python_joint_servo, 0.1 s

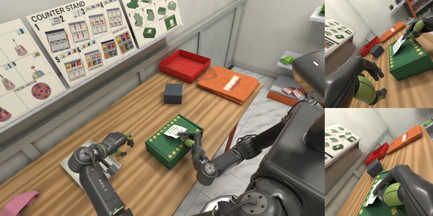R joints 25 -8 -73 97 112 115 -27, 434 32 123, 98 7 -18, 8 -100 3, 0, tips 7 48 121, 19 41 121, 6 45 62, -10 43 56, -22 42 51. L joints 53 45 -29 73 -74 85 118, 537 256 155, 8 -34 -94, -20 92 -34, 26, tips 15 -26 124, 24 -67 126, 6 -67 125, -10 -41 65, -22 -39 59. Torso joints 378. Base. Camera 94 445 816, 53 -49 -70, -72 -69 -6
right.servo_j([0.441, -0.137, -1.281, 1.696, 1.958, 2.005, -0.473])
right.gripper.move(0.000)
right.move_thumb(0.007, 0.048, 0.121)
right.move_index(0.019, 0.041, 0.121)
right.move_middle(0.006, 0.045, 0.062)
right.move_ring(-0.010, 0.043, 0.056)
right.move_little(-0.022, 0.042, 0.051)
left.servo_j([0.930, 0.789, -0.507, 1.275, -1.283, 1.490, 2.057])
left.gripper.move(0.026)
left.move_thumb(0.015, -0.026, 0.124)
left.move_index(0.024, -0.067, 0.126)
left.move_middle(0.006, -0.067, 0.125)
left.move_ring(-0.010, -0.041, 0.065)
left.move_little(-0.022, -0.039, 0.059)
torso.move(0.378)
base.move(0.000, 0.000, 0.000)

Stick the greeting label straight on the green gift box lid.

right.servo_j([0.440, -0.137, -1.281, 1.697, 1.957, 2.005, -0.472])
right.move_thumb(0.016, 0.056, 0.118)
right.move_index(0.019, 0.036, 0.119)
right.move_middle(0.006, 0.045, 0.063)
right.move_ring(-0.011, 0.043, 0.056)
right.move_little(-0.021, 0.041, 0.051)
left.servo_j([0.930, 0.778, -0.525, 1.316, -1.303, 1.466, 2.098])
left.gripper.move(0.023)
left.move_thumb(0.015, -0.029, 0.124)
left.move_index(0.024, -0.064, 0.125)
left.move_middle(0.006, -0.066, 0.124)
left.move_ring(-0.010, -0.041, 0.066)
left.move_little(-0.021, -0.039, 0.058)
